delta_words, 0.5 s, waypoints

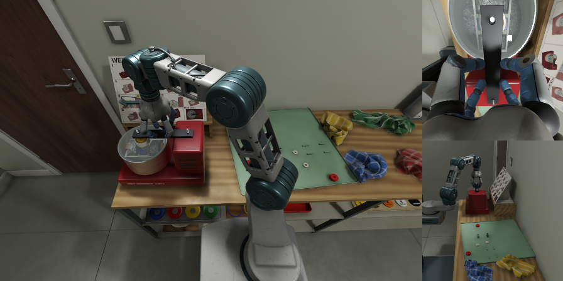R -189 511 452, 0 100 0, 71 0 70, 51, tips 0 -34 157, 35 0 157, 0 35 157, -35 0 157. Base. Camera 775, 0 79 62, 100 0 0

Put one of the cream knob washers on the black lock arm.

R right 60 up 40 away 10 cw 6 close 30t500513499i485500498m500485498r515500498 B500500500
